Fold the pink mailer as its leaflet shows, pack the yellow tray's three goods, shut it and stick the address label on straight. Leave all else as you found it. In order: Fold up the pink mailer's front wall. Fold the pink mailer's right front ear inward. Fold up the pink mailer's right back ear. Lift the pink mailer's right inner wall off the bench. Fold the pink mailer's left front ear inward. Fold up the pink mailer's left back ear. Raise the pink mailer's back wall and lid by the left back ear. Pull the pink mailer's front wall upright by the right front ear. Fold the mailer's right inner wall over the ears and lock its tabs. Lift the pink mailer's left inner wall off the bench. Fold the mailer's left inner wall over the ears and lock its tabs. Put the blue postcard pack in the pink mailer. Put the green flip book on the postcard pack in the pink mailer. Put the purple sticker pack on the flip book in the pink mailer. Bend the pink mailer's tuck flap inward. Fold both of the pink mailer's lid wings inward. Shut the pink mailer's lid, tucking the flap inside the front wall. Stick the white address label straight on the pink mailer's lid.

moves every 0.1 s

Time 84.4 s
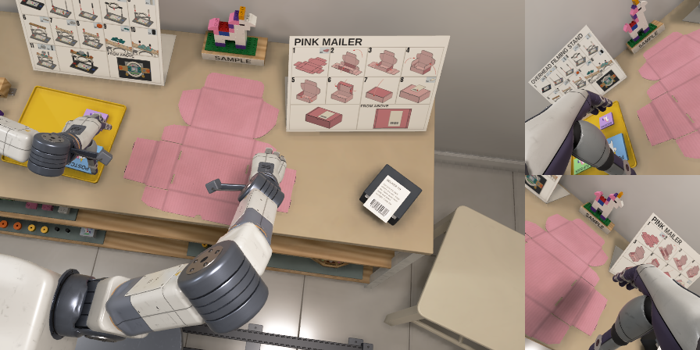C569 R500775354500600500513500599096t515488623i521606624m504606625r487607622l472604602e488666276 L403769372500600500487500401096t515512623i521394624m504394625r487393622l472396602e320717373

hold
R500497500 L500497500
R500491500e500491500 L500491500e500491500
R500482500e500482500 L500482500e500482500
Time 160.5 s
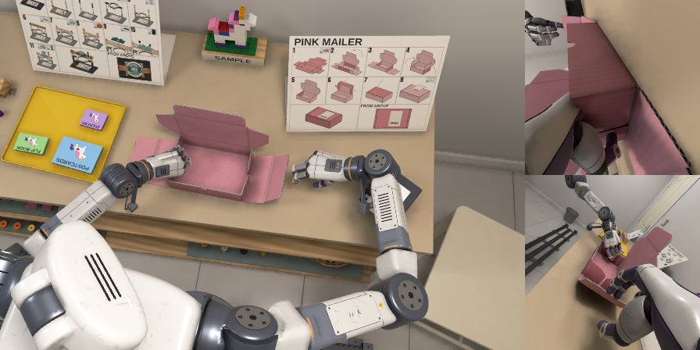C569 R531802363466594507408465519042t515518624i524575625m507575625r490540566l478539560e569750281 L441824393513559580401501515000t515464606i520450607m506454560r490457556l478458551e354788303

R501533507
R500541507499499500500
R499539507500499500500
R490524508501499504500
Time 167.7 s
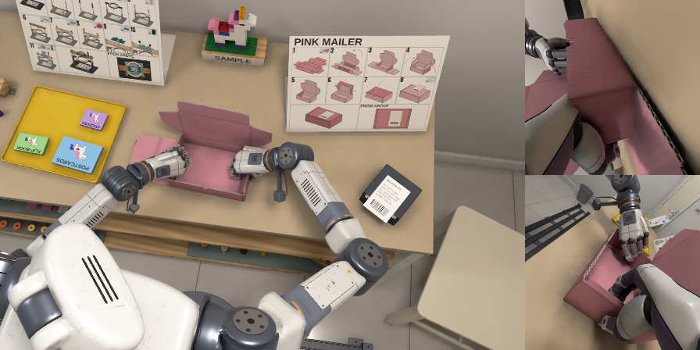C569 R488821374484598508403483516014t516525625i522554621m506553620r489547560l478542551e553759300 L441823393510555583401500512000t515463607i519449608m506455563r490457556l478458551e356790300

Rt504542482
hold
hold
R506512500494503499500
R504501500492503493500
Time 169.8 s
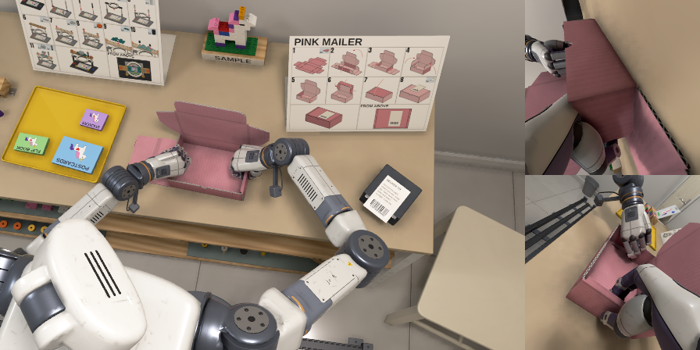C569 R489821374489599503402488517004t516531624i521551622m507551621r489545558l478542550e554757303 L440824393510555583401499512000t515463606i520449608m506454562r490457556l478458551e356790300

R506510499501502514500
R504518499e496510494
R504523499498503504500t504539480i499492496m498494496e495508497
R504526499
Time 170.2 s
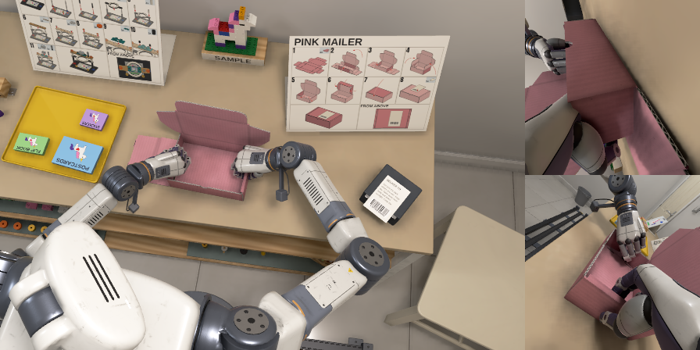C569 R489821375482598507403481517004t517531624i521550621m506550621r489546559l478542550e554758300 L440823393510555583401499512000t515463606i520449608m506455562r490457556l478458551e356790300

hold
R504526498
Rt503540481
R504526498
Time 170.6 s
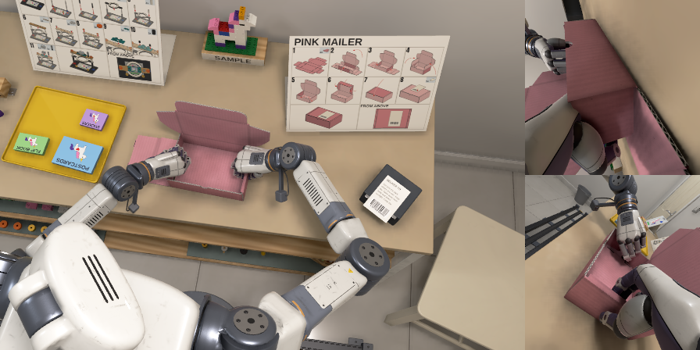C569 R489821375483598508403481517004t517531624i521550621m505550621r489546559l478542550e554758300 L440823393510555583401499512000t515463606i520449608m506455562r490457556l478458551e356790300

hold
R504526498495502504500
hold
hold
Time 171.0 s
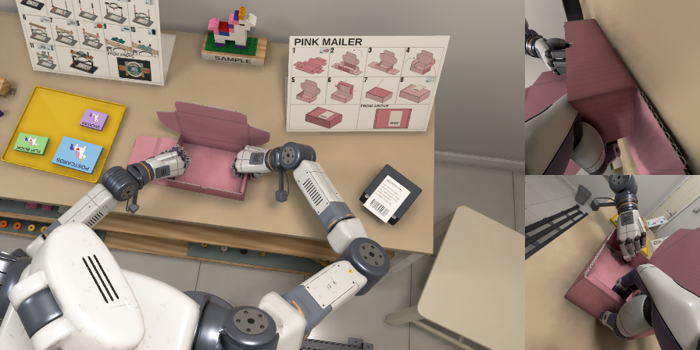C569 R489821375483598508403482516004t517531624i521550621m505550621r489546559l478542550e554758300 L440823393510555583401499512000t515463606i520449608m506455562r490457556l478458551e356790300

hold
Rt502534485i500496498m500497498
Rt501530488i500498499m500499499
Rt501528490i501499500m501500500
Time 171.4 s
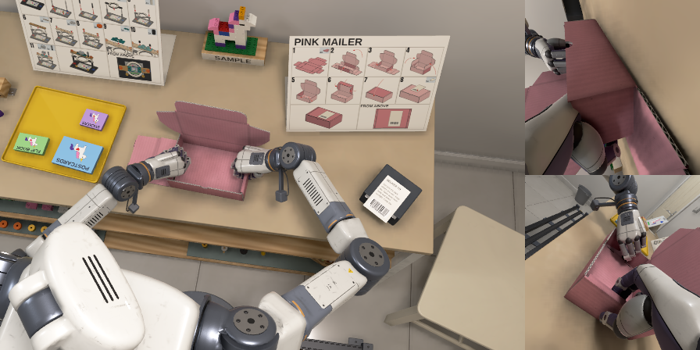C569 R489821375483598508403482516005t517531624i522551622m505551621r489546559l478542550e554758300 L440823393510555583401499512000t515463606i520449608m506455562r490457556l478458551e356790300

Rt501525491i501500500m501501500
Rt500524492
Rt500523492i500501500m500501500
R503526498t500521493
hold
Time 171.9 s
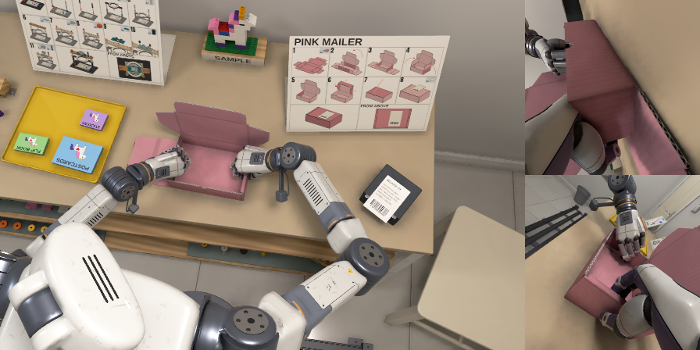C569 R489821375482598508403481517007t517531624i522553622m506553621r489546558l478542550e554759300 L440823393510555583401499512000t515463606i520449608m506455562r490457556l478458551e356790300

Rt500521494m500501501
Rt500511497r500499500 L501504503
Rt500501500m500500499r500500501 L503504502
Rt500498499i500502500m500502499r500500501 L505504502
Rt500497500i500505501m500504500 L506504502
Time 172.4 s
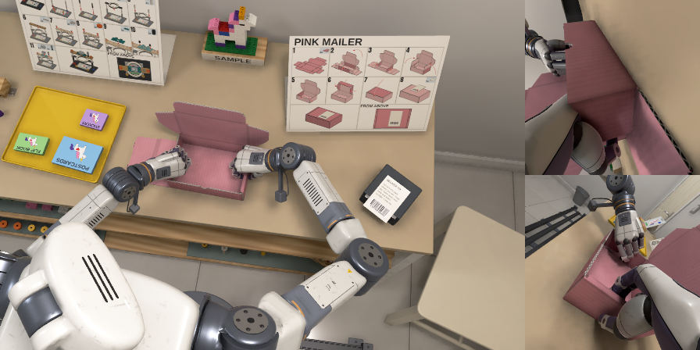C569 R488821375481598508404480517012t517526625i522553622m506554621r489545558l478542550e554759300 L441824393510555583401499512000t515463606i520450608m506454562r490457556l478458551e356790299

Rt500493499i501513502m500512502r500499503l500499501 L506503502
Rt499490499i501516502m500516503r500498504l501498505
R506523497t498491499i501514502m500514503r501497506l501499504
R507518497494501500500t498497500i500509501m500509502r501497507l501498504
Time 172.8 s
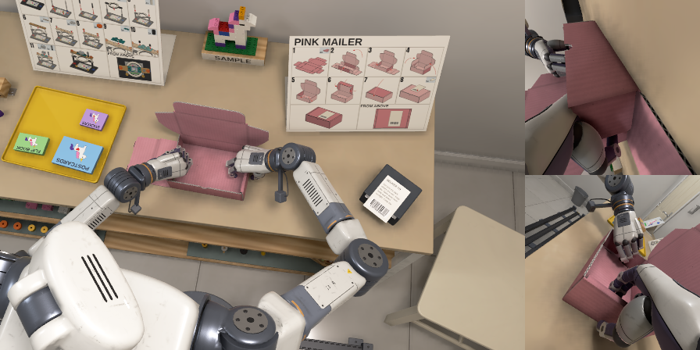C569 R488821375480598509404479518039t516517624i523571625m506571624r490544557l478540554e554759300 L441824393509555583401499512000t516464606i520450608m506454562r490457556l478458551e358791299

R507513497i500505501r501495510l501499504
R506508497494500500500t500502501m500502501r501495511l500499504
R505504497495500500500t500502500r500496511l500500503
R504501498496501499500m500501500r500499511
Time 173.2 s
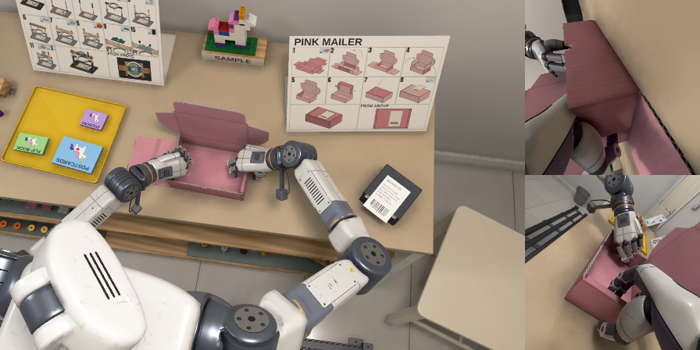C569 R490820374482598505403482518040t515519624i523574625m506574626r490539567l478539558e555758300 L442824393509555583401499512000t516464606i520450608m506454562r490457556l478458551e358791299

R502501499t500501500l501500501
Rr500500507
R499503500
R499503500
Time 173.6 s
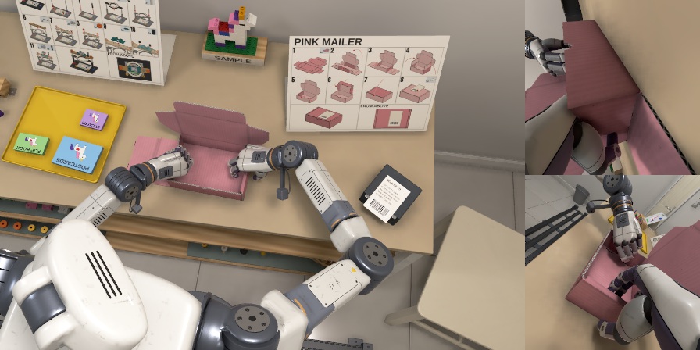C569 R490819374483598504404482520040t515519624i523574625m506574625r490538572l479539559e556757299 L442824393509555583401499512000t516464606i520450608m506454562r490457556l478458551e358791299

Rr500501502
R499504500499499500500r500501501 L501502501
Rr500501500 L501501502503500500500
Rr500501500 L500500503505500499500
Rr499501500 L500500502
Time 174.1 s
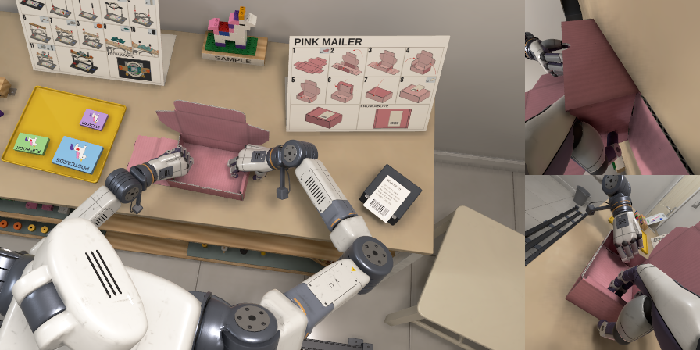C569 R490819374483598504403482519040t515519624i523574625m506574625r491538570l479539559e555757300 L442823393510552585401499511000t516464607i520450608m506454562r490457556l478458551e358791298

R499504501r499501499
R499507502500500502500
R498511503500500504500r500501499 L500501501
R499513503500500503500r500502499
